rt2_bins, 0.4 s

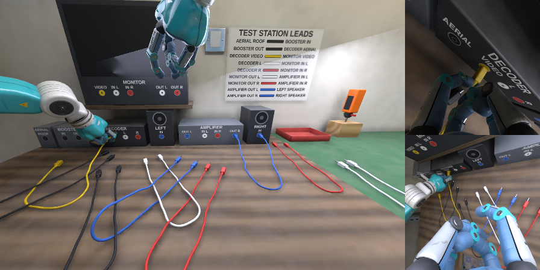R 474 71 1085, 48 45 -75, -55 -52 -66, 0, tips 0 16 98, 15 0 123, 0 -16 73, -15 0 123. L 644 362 863, 63 3 -77, 77 3 63, 0, tips 0 -16 97, 7 0 118, 0 16 73, -6 0 118. Base. Head 0 20. Camera 167 0 1060, 94 0 -34, 0 -100 0

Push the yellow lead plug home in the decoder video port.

0 129 128 128 128 128 128 255 128 128 128 128 128 128 128 128 128 128 128 128 119 128 126 128 128 128 255 128 128 128 128 128 128 128 128 128 128 128 128 128 128 128 128 128
